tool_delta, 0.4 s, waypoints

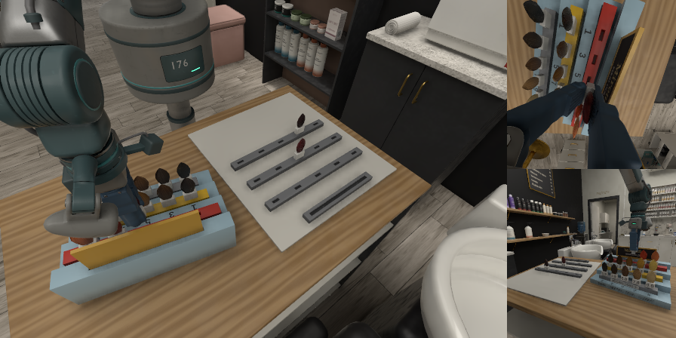R -197 392 228, 1 100 1, 37 0 -93, 11. Base. Camera 551, 1 76 65, 100 -2 0

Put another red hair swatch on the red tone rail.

R500499535500499500497 B500500500
